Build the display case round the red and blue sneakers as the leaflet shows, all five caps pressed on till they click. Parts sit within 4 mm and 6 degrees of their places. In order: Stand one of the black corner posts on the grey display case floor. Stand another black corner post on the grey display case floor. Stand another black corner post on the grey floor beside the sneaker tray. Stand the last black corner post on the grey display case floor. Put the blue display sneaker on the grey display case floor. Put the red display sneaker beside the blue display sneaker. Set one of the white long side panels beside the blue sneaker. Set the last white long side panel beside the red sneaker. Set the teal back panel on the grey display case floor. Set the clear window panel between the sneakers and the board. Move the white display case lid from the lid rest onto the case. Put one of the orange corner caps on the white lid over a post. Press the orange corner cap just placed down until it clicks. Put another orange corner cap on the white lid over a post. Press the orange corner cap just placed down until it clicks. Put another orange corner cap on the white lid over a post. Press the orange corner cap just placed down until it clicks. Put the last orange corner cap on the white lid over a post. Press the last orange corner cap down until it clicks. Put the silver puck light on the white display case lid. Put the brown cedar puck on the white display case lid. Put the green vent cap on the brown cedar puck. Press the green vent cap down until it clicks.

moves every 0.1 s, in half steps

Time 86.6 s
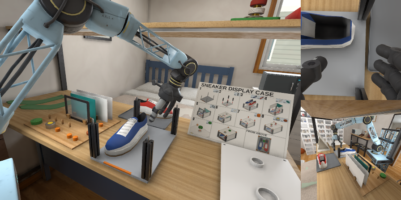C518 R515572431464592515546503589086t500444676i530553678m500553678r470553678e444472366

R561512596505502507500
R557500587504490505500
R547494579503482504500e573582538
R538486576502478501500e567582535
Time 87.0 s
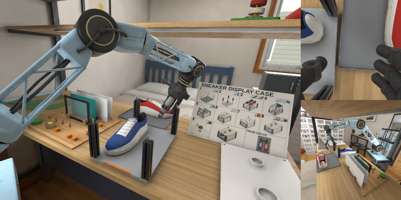C518 R526572448460590515542504591086t500444676i530553678m500553678r470553678e459488376

R529488576501480498500e553582541
R515488580502480497500
R494486588501484498500
R476486596
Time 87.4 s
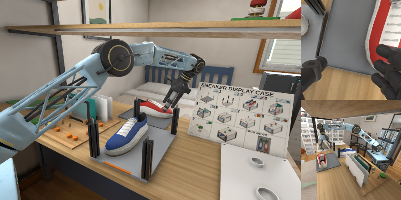C518 R530570464459591509530504595086t500444676i530553678m500553678r470553678e468506385

R452488602499502502500
R434488601501510503500
R428490595502516505500
R426490587503518506500
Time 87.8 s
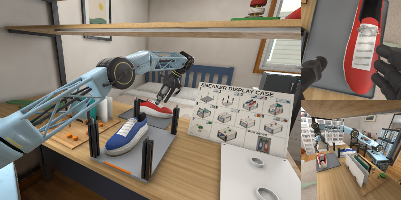C518 R519568484458590511535505594086t500444676i530553678m500553678r470553678e467517395

R437492572503518506500
R450492552503516504500
R472496530
R486498513502504501500
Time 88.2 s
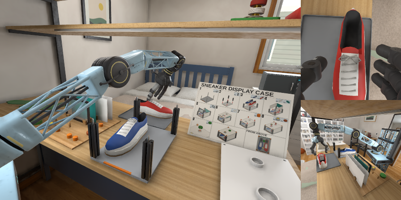C518 R510567495458589516544505590086t500444676i530553678m500553678r470553678e462516398

hold
hold
hold
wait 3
R503500499
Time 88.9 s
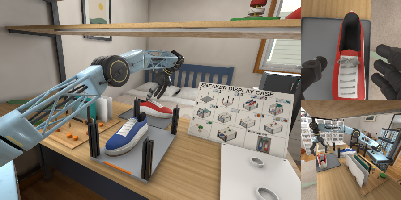C518 R509567496457589517545505589086t500444676i530553678m500553678r470553678e462516398

hold
R501500498
hold
hold
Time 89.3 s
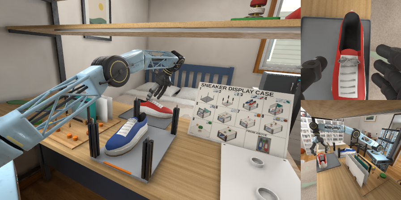C518 R509567496457589517545505589086t500444676i530553678m500553678r470553678e462516398

R498520499
R496542500502500501500
R496554500
R498552499
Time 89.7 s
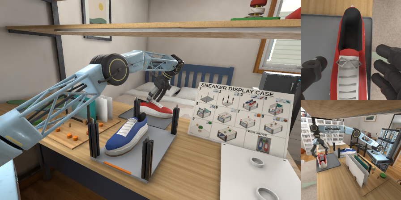C518 R508574496457588517545504589086t500444676i530553678m500553678r470553678e461514398

R500540500
R500528500
R500512500
hold
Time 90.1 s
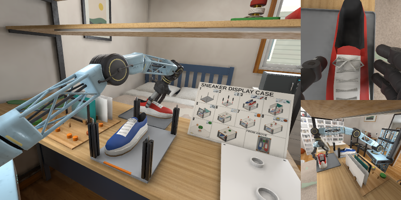C518 R508580496457588517544504589086t500444676i530553678m500553678r470553678e461514398

hold
Rt500502500i500498500m500498500r500498500
Rt500505500i500495500m500495500r500495500
Rt500505500r500495500
Rt500505500i500495500m500495500r500495500
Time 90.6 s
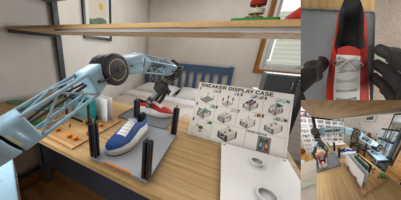C518 R508580496457589517545504589078t500448676i530549678m500549678r470549678e461514398

Rt500505500i500495500m500495500r500495500
Rt500505500i500495500m500495500r500495500
Rt500505500i500495500m500495500r500495500
Rt500505500i500495500m500495500r500495500
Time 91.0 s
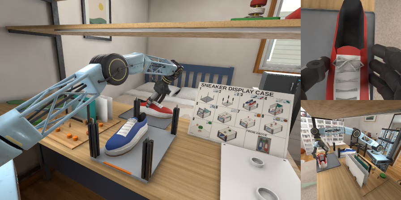C518 R508580496457589517545504589068t500453676i530544678m500544678r470544678e461514398

Rt500505500i500495500m500495500r500495500
Rt500499500i500495500m500495500r500500501
Rt500499500i500499500m500495500r500501500
Ri500501500m500495500
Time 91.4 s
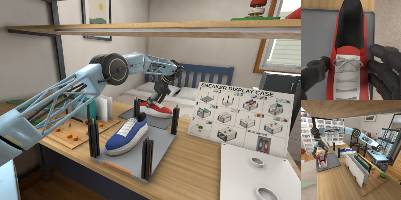C518 R508580496457589517545504589063t500452676i530541678m500538678r470543678e461514398

Ri500501500m500495500
Rm500494500
Rt500504500i500498500m500498500r500498500
Rt500514498i500493499m500494498r500493499
Rt500523495i500488498m500490497r500489498
Rt500525495i500488498m500488497r500488498
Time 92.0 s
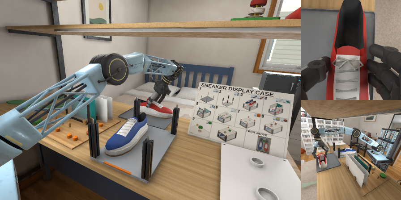C518 R508580496457589517545504589057t500455676i530540678m500536678r470541678e461514398

R500496500t500525495i500487498m500486497r500487498
R501474498t500524495i500487498m500486497r500487498
R503452495501502503500i500487498m500486497
R512438482506512510500m500486497e504474477
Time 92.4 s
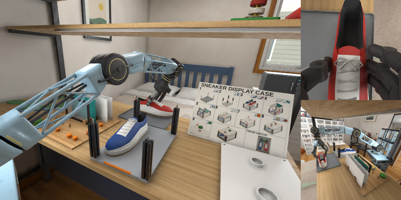C518 R508576496457588518545504589053t500458675i530538678m500534678r470539678e461513397

R524444470510522515500
R533454461513530518500
R537464459514532517500
R545476456513534514500
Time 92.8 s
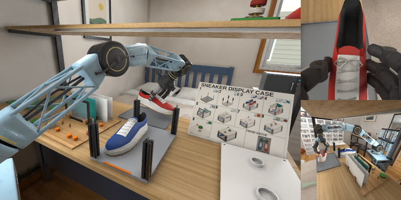C518 R514567489452581533560503580052t500458675i530537678m500533678r470539678e463503387

R551482458511534513500
R562488459507536508500
R567498462504538505500
R565500465502538501500
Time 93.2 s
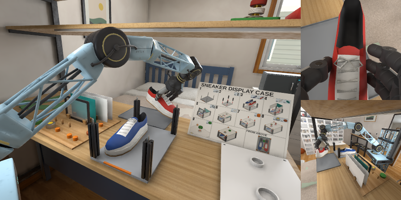C518 R524565483456576548576503565052t500458675i530537678m500533678r470539678e464494377

R559506469498538499500
R542506473497538498500
R523504476497538498500
R503498479500540500500
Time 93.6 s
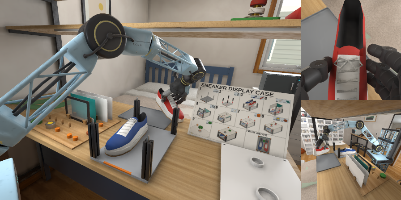C518 R535566477470576558591503542052t500458675i530537678m500533678r470539678e461487372

R491496479500540500500e441440478
R479488477502538501500e432438474
R471482474503538499500
R466476470503538499500
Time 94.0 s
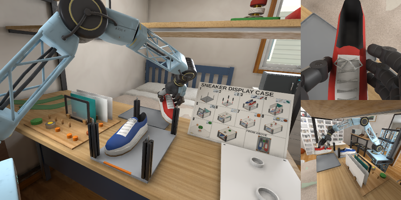C518 R533565473487575564599504516052t500458675i530537678m500533678r470539678e448475367

R463466463502538501500
R467452449500536500500
R470438435498534499500
R476428420498528499500
